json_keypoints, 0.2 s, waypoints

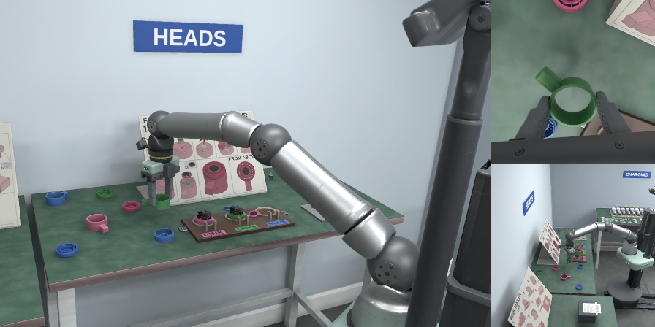R 730 33 80, 0 0 -100, 4 -100 0, 55. Base. Camera -229 933 644, 56 -76 -32, -79 -61 6
{"arm": {"points": [729.6, 32.3, 200.1, 728.1, 70.1, 80.2, 731.1, -4.8, 80.1]}, "base": [0.0, 0.0, 0.000]}

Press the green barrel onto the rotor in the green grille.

{"arm": {"points": [717.1, 19.1, 203.1, 710.1, 53.2, 83.2, 723.7, -14.5, 83.0]}, "base": [-0.1, 0.1, 0.000]}
